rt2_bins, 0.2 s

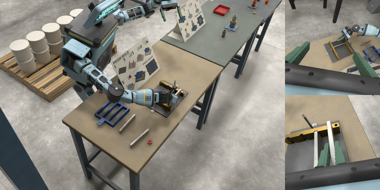R 651 -53 926, 22 77 -59, 96 -27 0, 12. L 498 276 1331, 53 -63 -57, -77 -64 0, 110. Base. Camera 879 -1332 2278, -24 65 -73, 93 36 1

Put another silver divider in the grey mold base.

0 128 127 121 128 128 128 255 128 128 128 128 128 128 0 128 128 128
